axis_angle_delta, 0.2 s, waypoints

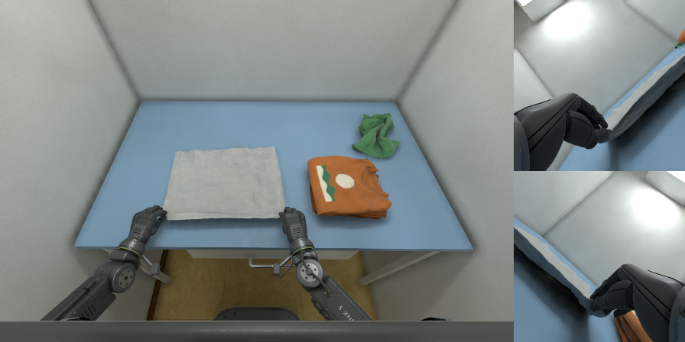R 420 -80 844, 68 15 -72, 70 15 70, 0, tips 11 34 106, 18 44 106, 2 42 106, -11 38 102, -23 40 91. L 420 293 844, 68 -14 -72, -70 15 -70, 0, tips 13 -35 103, 18 -47 105, 4 -47 105, -11 -42 102, -23 -43 92. Base. Head 0 54. Camera 124 1 1499, 58 0 -81, 0 -100 0

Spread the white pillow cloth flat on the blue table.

right position: -3.3 -0.1 -1.3; rotation: -0.46 0.89 0.00 1.2; thumb: 0.3 1.9 -0.6; index: -0.1 -1.1 -0.4; middle: 0.1 -0.6 -0.3; ring: 0.0 0.0 0.0; little: 0.0 0.1 0.0
left position: -3.3 0.1 -1.4; rotation: 0.15 0.91 -0.39 1.3; thumb: 0.1 -1.1 -0.4; index: -0.1 0.7 -0.3; middle: 0.0 0.4 -0.2; ring: 0.0 0.1 0.0; little: 0.0 0.0 0.0
base: 0.0 0.0 0.0
